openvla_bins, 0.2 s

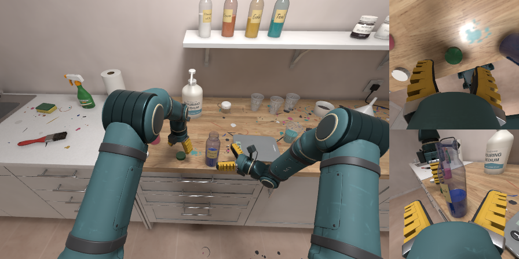R 125 108 750, -81 -34 48, 59 -54 60, 87. L -66 79 810, 0 75 67, 85 36 -40, 65. Camera 1584, 0 -75 -67

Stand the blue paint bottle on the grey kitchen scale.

128 128 128 128 128 128 254 128 136 136 128 128 128 187
